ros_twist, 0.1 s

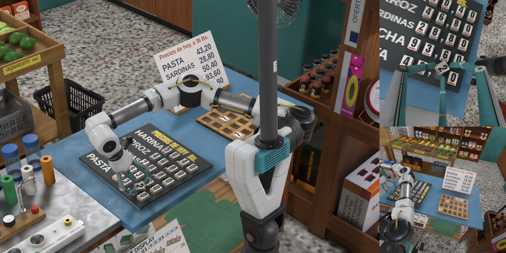R 440 191 51, 3 -44 -90, -99 14 -10, 41, tips 0 -27 199, 24 14 200, -23 13 199. Base. Camera -830 1106 1383, 60 -56 -57, -67 -74 1

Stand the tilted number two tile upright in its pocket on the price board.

twist: {linear: {x: 0.003, y: -0.013, z: -0.030}, angular: {x: 0.00, y: 0.00, z: 0.00}}
gripper: {position: 0.041}
thumb: {thumb_x: 0.000, thumb_y: 0.000, thumb_z: 0.000}
index: {index_x: 0.000, index_y: 0.000, index_z: 0.000}
middle: {middle_x: 0.000, middle_y: 0.000, middle_z: 0.000}
cmd_vel: {linear: {x: 0.000, y: 0.000}, angular: {z: 0.00}}
